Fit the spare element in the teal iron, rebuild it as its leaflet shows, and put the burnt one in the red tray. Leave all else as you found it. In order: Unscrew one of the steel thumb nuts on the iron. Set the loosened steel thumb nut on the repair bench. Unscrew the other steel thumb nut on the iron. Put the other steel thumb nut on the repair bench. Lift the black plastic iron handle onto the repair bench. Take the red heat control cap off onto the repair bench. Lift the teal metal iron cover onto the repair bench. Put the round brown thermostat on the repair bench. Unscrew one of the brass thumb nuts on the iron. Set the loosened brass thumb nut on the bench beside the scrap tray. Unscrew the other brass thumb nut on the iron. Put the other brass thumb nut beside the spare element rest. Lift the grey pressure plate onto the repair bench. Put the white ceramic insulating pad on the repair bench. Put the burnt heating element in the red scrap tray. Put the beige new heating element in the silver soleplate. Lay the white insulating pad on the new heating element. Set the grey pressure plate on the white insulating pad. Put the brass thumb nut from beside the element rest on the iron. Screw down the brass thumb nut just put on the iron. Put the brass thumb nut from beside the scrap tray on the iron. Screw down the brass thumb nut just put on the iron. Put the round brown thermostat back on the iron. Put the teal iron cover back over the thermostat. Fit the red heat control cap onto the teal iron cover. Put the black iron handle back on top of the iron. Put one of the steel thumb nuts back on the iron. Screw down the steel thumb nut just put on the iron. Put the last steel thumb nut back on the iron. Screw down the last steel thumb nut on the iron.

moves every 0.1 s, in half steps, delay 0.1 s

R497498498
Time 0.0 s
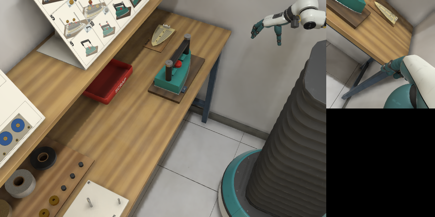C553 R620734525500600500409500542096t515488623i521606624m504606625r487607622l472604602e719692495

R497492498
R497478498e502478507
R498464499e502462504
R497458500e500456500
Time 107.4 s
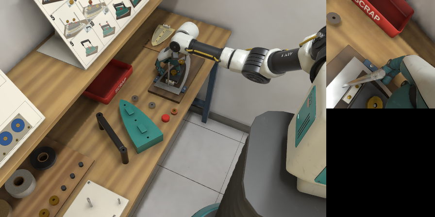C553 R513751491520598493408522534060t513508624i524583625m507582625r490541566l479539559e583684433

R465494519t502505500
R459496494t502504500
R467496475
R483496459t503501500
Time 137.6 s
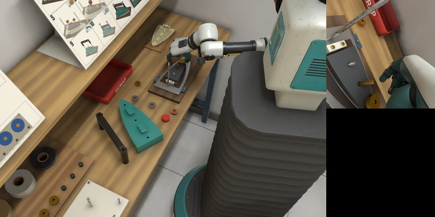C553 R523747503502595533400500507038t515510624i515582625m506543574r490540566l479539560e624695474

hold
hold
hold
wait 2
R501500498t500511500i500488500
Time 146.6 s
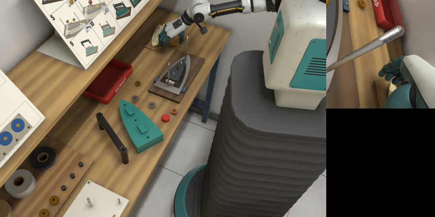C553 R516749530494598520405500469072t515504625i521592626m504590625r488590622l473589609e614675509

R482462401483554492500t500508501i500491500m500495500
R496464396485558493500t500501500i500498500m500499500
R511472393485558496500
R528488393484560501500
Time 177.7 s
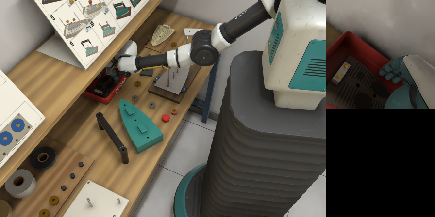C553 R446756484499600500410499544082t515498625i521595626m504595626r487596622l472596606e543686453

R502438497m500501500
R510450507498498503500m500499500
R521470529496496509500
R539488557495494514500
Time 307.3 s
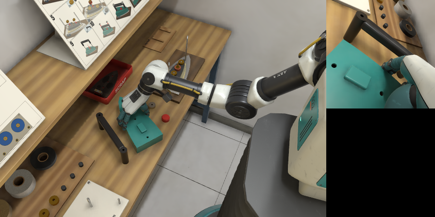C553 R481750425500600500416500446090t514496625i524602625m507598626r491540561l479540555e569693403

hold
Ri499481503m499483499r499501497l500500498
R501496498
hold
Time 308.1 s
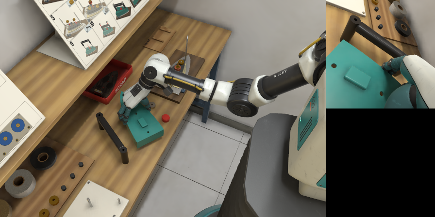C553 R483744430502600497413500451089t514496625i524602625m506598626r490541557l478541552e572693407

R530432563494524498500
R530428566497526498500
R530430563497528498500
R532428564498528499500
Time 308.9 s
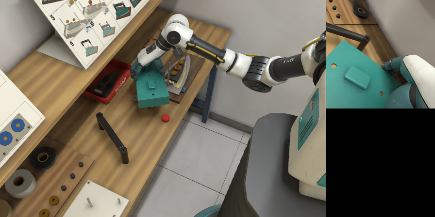C553 R495718456502600494401501485089t514496625i524602625m506598626r490542556l478542551e587687429

R541444569500528500500
R548454572500530500500
R554466574502532501500
R559478575502532501500
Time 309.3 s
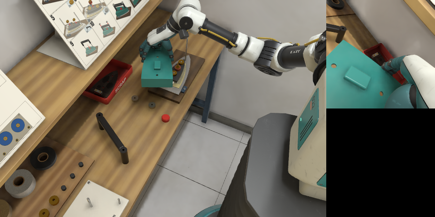C553 R504709471500600494400500506089t514496625i524602625m506598626r490542556l478542551e598679440

R560488576499532502500
R560496576499532502500
R558498572500532500500
R553500566500532500500
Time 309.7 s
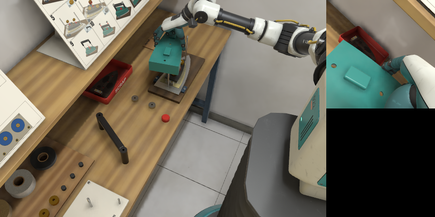C553 R516708486498600494404500528089t514496625i524602625m506598626r490542556l478542551e613668449

R541500552500530500500
R527506531501524498500
R512518511501514498500
R504534501
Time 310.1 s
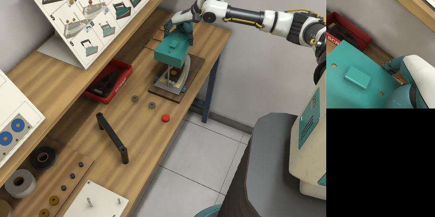C553 R522710494497600494410500544089t514496625i524602625m506598626r490542556l478542551e618664451

R501546498
R500548497
R500534497
R500514497
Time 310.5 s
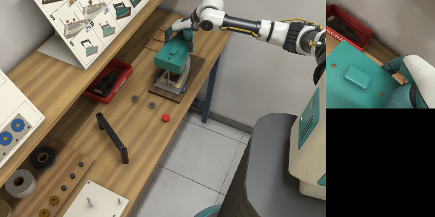C553 R522720494497600494410500544089t514496625i524602625m506598626r490542556l478542551e616671447

hold
R500496497
hold
hold
R501498498499500502500
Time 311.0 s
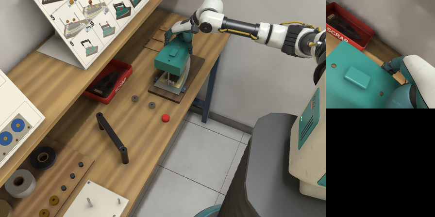C553 R522721494497600494410500544089t514496625i524602625m506598626r490542556l478542551e616671447

R501502498498500503500
R501506498
R501510496499500502500
R501512496
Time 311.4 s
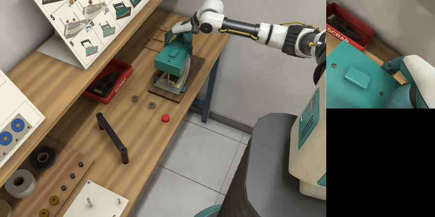C553 R522722494496600493410500544089t514496625i524602625m506598626r490542556l478542551e616672446

R500512497t501532501r499501500
R500506497
hold
hold
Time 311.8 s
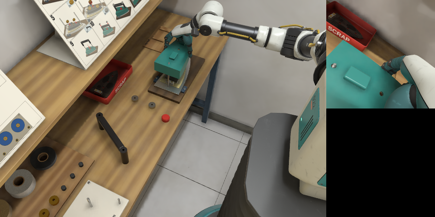C553 R522725494496600493410499544089t514496625i524602625m506598626r489543556l478542551e615673445

hold
hold
hold
R501494498
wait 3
R500516497
R500538497
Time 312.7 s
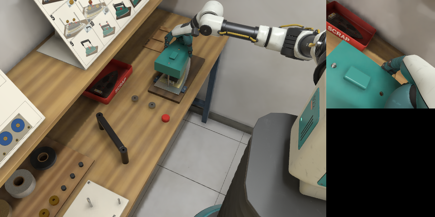C553 R522726494496600493410499544089t514496625i524602625m506598626r489543556l478542551e615674445

R501554496
R498554496
R498554496
R500550497
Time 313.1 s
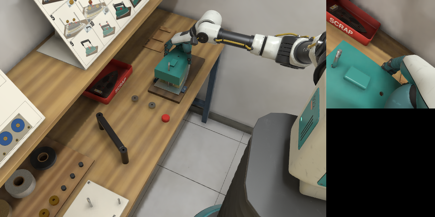C553 R522737494496600492410500544089t514496625i524602625m506598626r489543556l478542551e610680440

R500540497
R501530498
R500524497
R500520497
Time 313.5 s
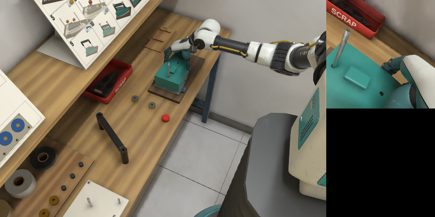C553 R522745494496600493410500544089t514496625i524602625m506598626r489543556l478542551e608682438

R501512496
hold
hold
hold
R501496498t500516502i499490502m500492500
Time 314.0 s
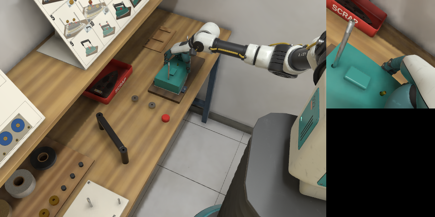C553 R522747494496600493410499544090t514495625i523602625m506598626r489543556l478542551e606684436

Rt501500500i500499500m500499500
R500496497t500498500i500502500m500502500
Rt500497499i500504499m500504500
Rt500496499i500504499m500508500r500499502l500499501
Rt501496499r500499504l501498505
Rl500499503
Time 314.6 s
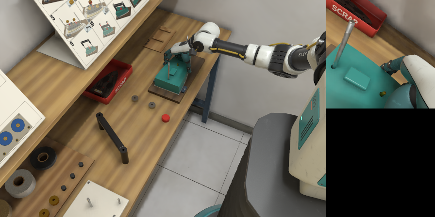C553 R522747494496600493410499544096t514490623i523605624m506604626r490542557l478542551e606684436

Rm500501500r500499506l501498505
Rl501499504
Rr500499505
R501486498l500500502
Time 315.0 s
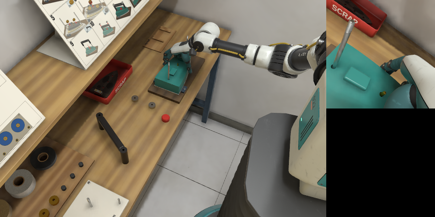C553 R522747494496600493410499544096t515487623i523606624m506607626r490541563l479539557e606684436

R501470498l500500502
R501454498
R500450497i501500500
R500460497
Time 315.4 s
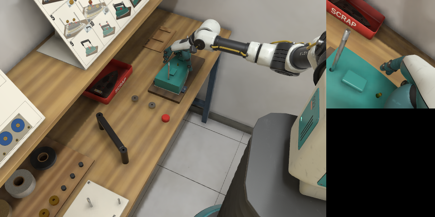C553 R522742494496600493410499544096t515487623i523606624m506607626r490540566l478539560e609681439

hold
Ri500501500
R500496497
hold
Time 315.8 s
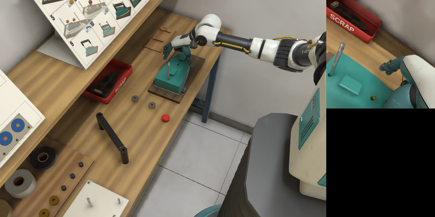C553 R522738494496600493410499544096t515487623i524605624m506607626r490540566l478539560e610680440

R500494493t500506502i500495501m500494500
R496484472504496501500t500512502i500485501m500488500
R493470447509492502500t500512501
R490456417513488502500t500511500i500489500m500489500
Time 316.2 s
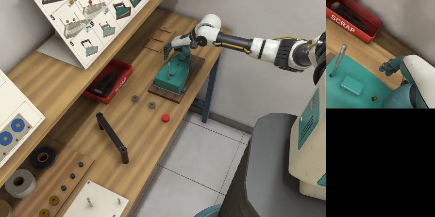C553 R522737492496600493410499543093t515492624i524599626m506601626r490540566l478539560e611680440

R486448399515486504500t500509500i500489500m500488500
R484452389515486504500t500511500i500488500m500488500
R482464388515486504500t500512500i500490500m500488500
R481496393510486500500t500510500m500495500
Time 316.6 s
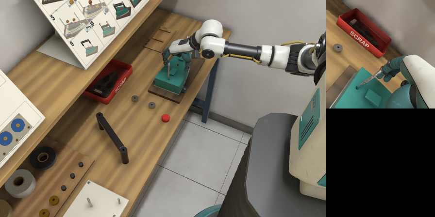C553 R519728472493600504406492534060t515508625i524581626m506584626r490540566l478539560e620685433

R478530397502488497500t500503500i500502500m500499500
R476560403496488495500t500502500
R475574411493490492500t500508499i499494499m500493499l500500499
R477582417493490492500t500501500i500497500m500496500l501500500
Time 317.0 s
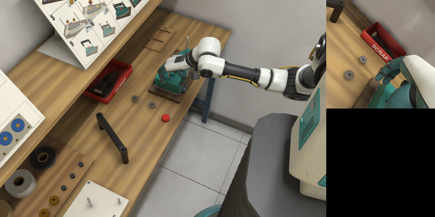C553 R514735452495600505404493525052t515515625i524581626m506582626r490540566l478539560e613698413

R477578422493490492500t501517497i499490499m500490498r500500499l501500499
R482566434495492494500t500497500i500502500m500501500r500500501l501500500
R486548449495494496500
R492526471r500500501
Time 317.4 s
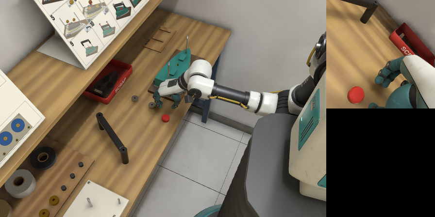C553 R511749439499600501402499520034t516525623i523573625m506574625r490540565l479539559e607702401

R497508488
hold
hold
R500516500
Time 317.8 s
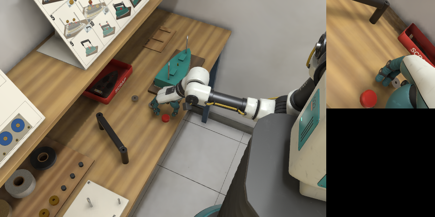C553 R510752435500600500402500519047t515516624i524578625m506578625r490540566l479539559e606703398

R499534502
R499538502
R498530499
R500516497
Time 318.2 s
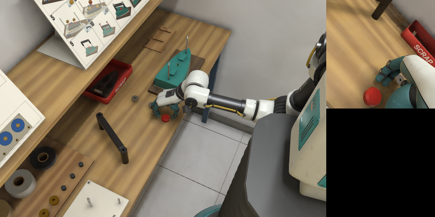C553 R510758436500600500402500519047t515516624i524578625m506578625r490540566l479539559e604703397

hold
hold
Rt500507500i500495500m500494500
Rt500513500i500489500m500488500
Ri500489500m500488500
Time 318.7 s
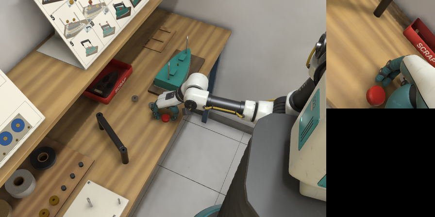C553 R510760436500600500402500519045t515517624i524577625m506577625r490540566l479539559e604703397

R498498499t500511500i500489500m500488500
Rt500500499i500499500m500499499
Rt501512497i499497499m500496498r500500498l500500499
Rt502524492i498492497m500491495r500500497l500500497
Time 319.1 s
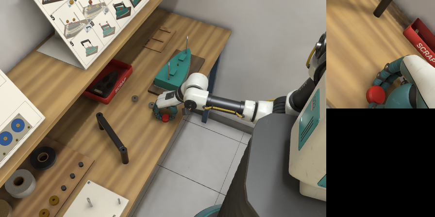C553 R509760436500600500402500519028t515524625i524568626m506567626r490540566l479539559e604703397

Rt503531488i498487495m500487494
R501496498t503529489i498486495m499486494r500500497
R501488498i498484495m499485494r500500497l501501498
R501480498l501501498
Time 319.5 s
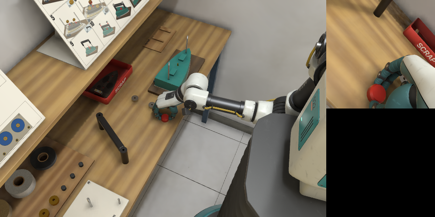C553 R510760436500600500402500519024t516529624i523568625m506567625r490540563l479539556e605703397

R498470499r500500497l501501498
R498466499l500500498
R500474497r500501497l500500498
hold
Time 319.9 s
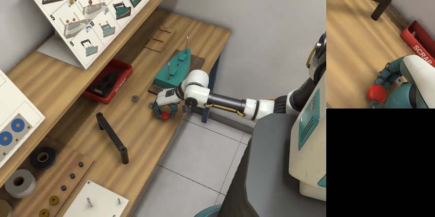C553 R509755436499600500402499519024t516528624i523568625m505567625r490540560l479540554e605703398

Rm500486495r500501498l500501498
hold
hold
Rt502528490r500501499l500501499
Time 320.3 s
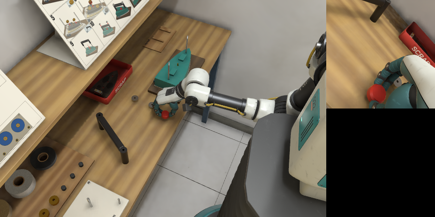C553 R510754436500600500402500519024t516528624i523568625m506567625r490541557l478541552e605703398

hold
R498498499
Rt501528489r500501499
hold
hold
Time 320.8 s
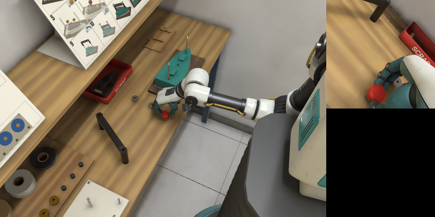C553 R509754436500600500402500519024t514528624i523568625m506567625r490543556l478542551e605703398

R511484518500504500500
R526468542500508500500
R540452566500512500500
R548446579500514500500
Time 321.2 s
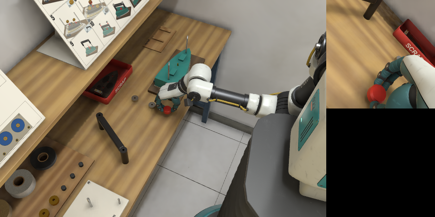C553 R514749443500600500403500524024t514528624i523568625m506567625r490543556l478542551e610701405

R551444584500516500500
R551446589500516500500
R546456595500516500500
R535466602500514500500
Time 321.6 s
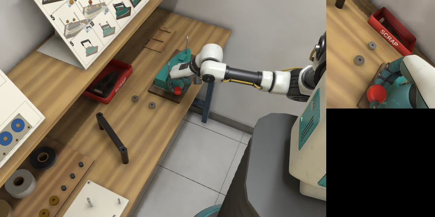C553 R523740459499600500405499533024t514528624i523568625m506567625r490543556l478542551e620694420

R516478608501512498500
R496484610501510498500
R482490609501508498500
R478494601500508500500
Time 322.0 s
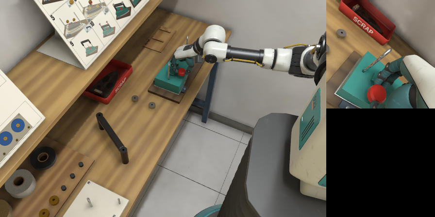C553 R526737481500600500408500540024t514528624i523568625m506567625r490543556l478542551e621683435

R481504574500506500500
R490508543
R497508518503502500500
hold
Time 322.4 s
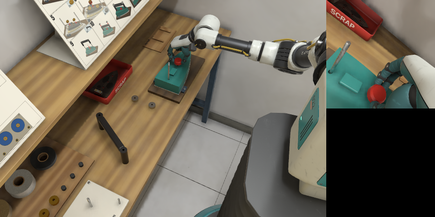C553 R523738495500600499410500543024t514528624i523568625m506567625r490543556l478542551e610682438

hold
hold
Rt504528490m500485494
R500498497
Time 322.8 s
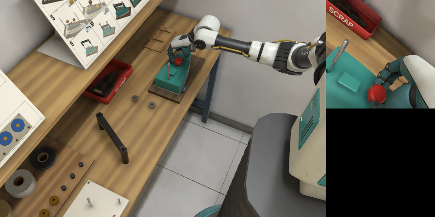C553 R523738495500600500410500544024t514528624i523568625m506567625r490543556l478542551e610682438

R500502497
R500506497
R500508497
R501510498
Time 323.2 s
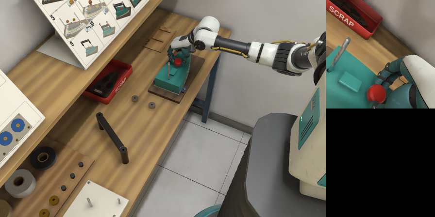C553 R522740495500600500410500544024t515528624i523568625m506567625r490543556l478542551e609683437

R501510498
R500510497
R500510497
R500510497
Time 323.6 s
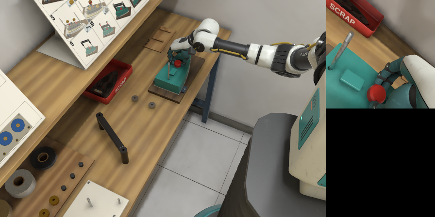C553 R522742495500600500410500544024t515528624i523568625m506566625r490543556l478542551e608683437

R501512496
R502516497
R502516497
hold
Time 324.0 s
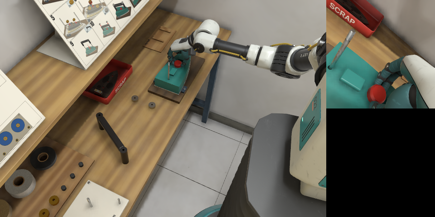C553 R523743495500600501410499544024t515528624i523567625m506566625r490543556l478542551e607684436

hold
R501510496
R501504496
R501498496
R501494496
hold
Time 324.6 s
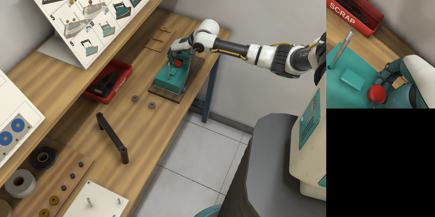C553 R523743495500600500410500544024t515528624i523567625m506566625r490543556l478542551e608683436

hold
Rt501522493i499489497m500489496
Rt500508498i500496499m500496499
R500494497t500499500i500501500m500501500
Rt500497500i500503500m500503500
Rt500495500i500505500m500505500
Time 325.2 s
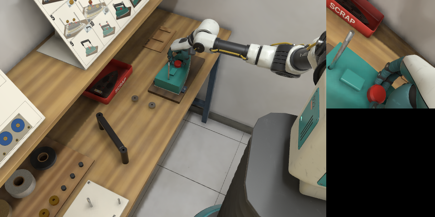C553 R523742495500600500410500544028t515526624i524569625m506568625r490543556l478542551e608683436

Rt500491500i500509500m500508500r500500503l500498504
Ri500506500r500499504l500499503
Rt500496500i500502500m500503500r500498507l501498506
R501494498r500499504l500500503
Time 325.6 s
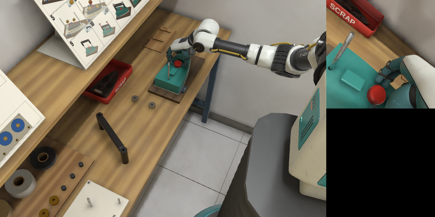C553 R522742495500600500410500544043t515519624i524577625m506575625r490542558l478541553e608683436

R500474497r499501504l500500503
R499456494500498500500r500500502l500500502
R490450477500488500500r500500502
R481454455501478498500
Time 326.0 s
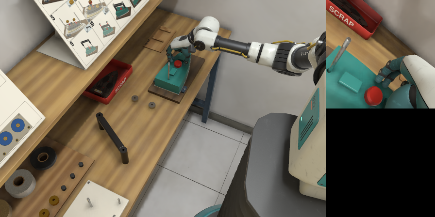C553 R522737494500600500410500543043t515518624i524576625m506576625r490541564l478540558e611681439

R463458427501472498500r500499501l500500501
R452460408502470497500r500499501
R442466395501468498500l501499501
R437474394501466498500r500500501
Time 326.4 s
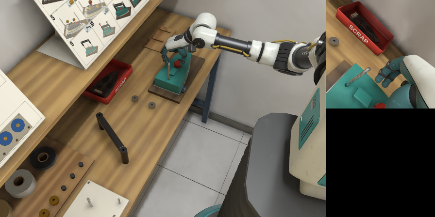C553 R515729480501600502403501525043t515518624i524576625m506575625r490540565l478540559e607685435

R432486395500466500500
R428494397500466500500
R428502400497468500500
R428508400497468500500
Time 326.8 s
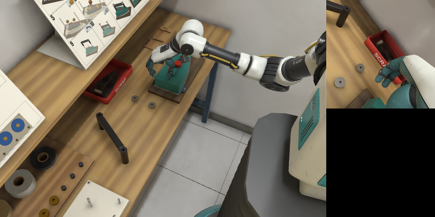C553 R501727459501600503400501502043t515518624i524576625m506575625r490540566l479539559e593692423

R428512403500468500500
R426514399500468500500
R427514401499468502500
R427516401499468502500
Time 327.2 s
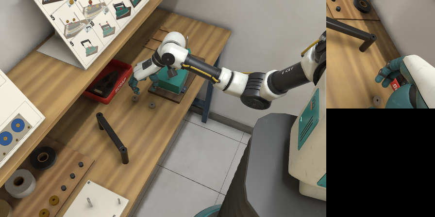C553 R486731440501600502402501480043t515518624i524576625m506575625r490540566l479539559e576694408

R428514403499468502500
R428514400497468500500
R428514403500468500500
R432516408500468500500
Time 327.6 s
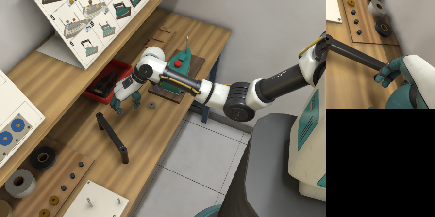C553 R471734421500600500409500458043t515518624i524576625m506575625r490540566l479539559e561690397

R442514421499472502500
R458512440499480502500
R477506467500490500500
R494500485500496500500
